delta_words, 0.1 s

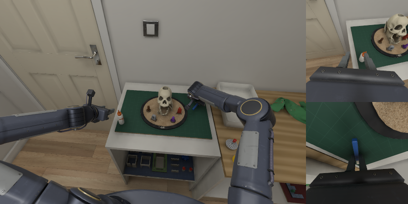R 291 719 640, 32 87 39, -77 0 64, 11. L -228 588 478, 25 67 70, 94 0 -34, 44. Base. Head 6 48. Camera 745, 0 74 67, 100 0 0

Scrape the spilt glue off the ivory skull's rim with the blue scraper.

R left 3 up 11 near 1 tipaway 0 close 11 L right 0 B500500500
